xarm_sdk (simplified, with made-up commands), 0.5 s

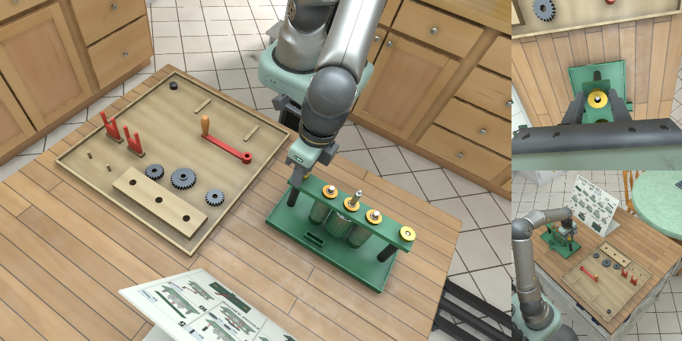R 491 240 145, 0 1 -100, -100 4 0, 38. Base. Camera 924 331 718, -54 -25 -81, -54 84 10
arm.set_servo_cartesian([491.4, 239.9, 144.9, 179.8, 0.5, -92.5])
arm.set_gripper_position(292)
base.move(0.0, 0.0, 0.0)

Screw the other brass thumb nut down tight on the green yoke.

arm.set_servo_cartesian([491.4, 240.0, 144.9, 180.2, 0.4, -26.9])
